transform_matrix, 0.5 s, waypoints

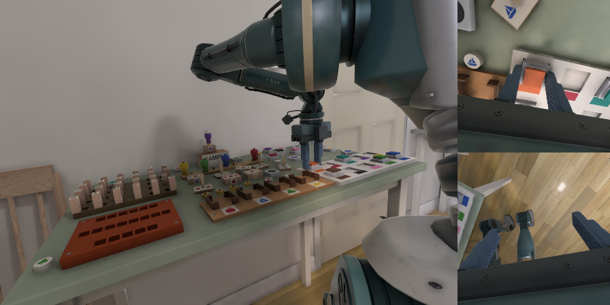R 384 -271 235, 0 0 -100, 0 -100 0, 110. L 304 217 27, 0 0 -100, 71 -70 0, 36. Base. Camera -361 210 211, 91 37 -20, 36 -93 -10
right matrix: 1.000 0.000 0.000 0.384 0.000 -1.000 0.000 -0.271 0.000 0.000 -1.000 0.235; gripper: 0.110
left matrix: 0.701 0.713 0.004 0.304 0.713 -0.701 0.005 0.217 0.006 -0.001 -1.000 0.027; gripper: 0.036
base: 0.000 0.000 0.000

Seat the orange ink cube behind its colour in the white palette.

left matrix: 0.701 0.713 0.004 0.304 0.713 -0.701 0.005 0.218 0.006 0.000 -1.000 0.024; gripper: 0.027
